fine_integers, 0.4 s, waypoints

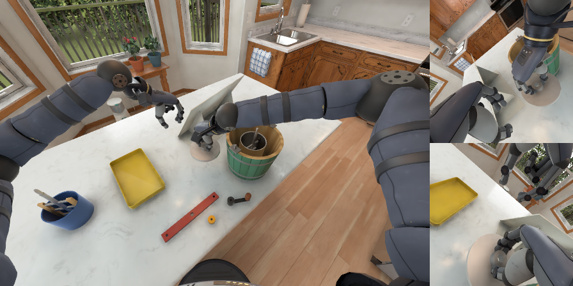R 536 23 199, 0 0 -100, 78 63 0, 24, tips 15 26 124, 24 64 126, 6 65 125, -10 43 56, -22 42 51. L 569 135 293, 0 0 -100, -64 77 0, 34, tips 15 -23 124, 23 -71 126, 6 -71 126, -10 -40 67, -22 -39 60. Base. Head -2 48. Camera 129 -2 663, 67 -3 -74, -4 -100 0
53581,2338,19918,13514,28353,-69,2376,1486,2584,12442,2447,6431,12556,585,6491,12517,-1004,4256,5591,-2184,4150,5076,56912,13474,29308,-10720,29519,16,3366,1505,-2262,12445,2326,-7145,12582,604,-7111,12552,-1010,-4021,6652,-2170,-3871,6002,0,0,0,-369,8371

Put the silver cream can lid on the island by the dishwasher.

52519,6578,8143,14349,27896,-40,923,1605,3984,12118,2307,5669,12351,580,5828,12253,-1054,4211,5649,-2129,4110,5137,56903,13363,29325,-10718,29520,19,3426,1517,-2232,12450,2324,-7165,12586,602,-7174,12530,-1014,-4022,6659,-2108,-3866,5939,-2,2,-1,-371,8371
